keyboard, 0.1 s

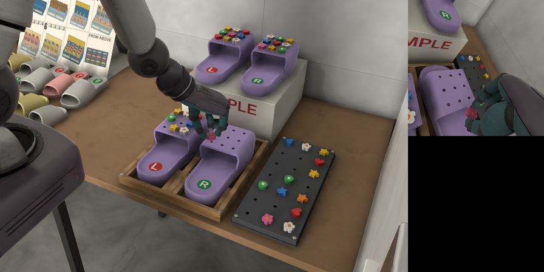R 13 534 737, 4 100 1, 97 -4 25, 8, tips 15 31 125, 16 64 125, 7 44 68, -10 41 61, -22 40 55. Base. Camera 656, 0 59 80, 100 0 0

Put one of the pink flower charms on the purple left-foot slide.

> a12 w19 q1 x8
